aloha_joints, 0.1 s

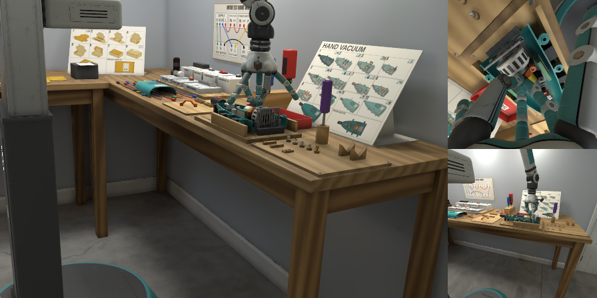R joints 29 49 101 0 29 -121, 521 -255 945, 1 0 -100, -2 100 0, 0, tips 0 -9 147, 114 -37 128, 6 5 147, -6 5 147, -111 -37 129. Torso joints 856. Base. Camera -216 -1405 1179, 46 84 -27, 88 -47 4
[0.510, 0.849, 1.771, 0.007, 0.511, -2.107, 0.00, 0.000, -0.009, 0.147, 0.114, -0.037, 0.128, 0.006, 0.005, 0.147, -0.006, 0.005, 0.147, -0.111, -0.037, 0.129, 0.856, 0.000, 0.000, 0.000]

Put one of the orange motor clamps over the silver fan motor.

[0.509, 0.852, 1.773, -0.007, 0.513, -2.093, 0.00, 0.000, -0.008, 0.147, 0.115, -0.037, 0.127, 0.007, 0.005, 0.147, -0.007, 0.005, 0.147, -0.112, -0.037, 0.129, 0.855, 0.000, 0.000, 0.000]
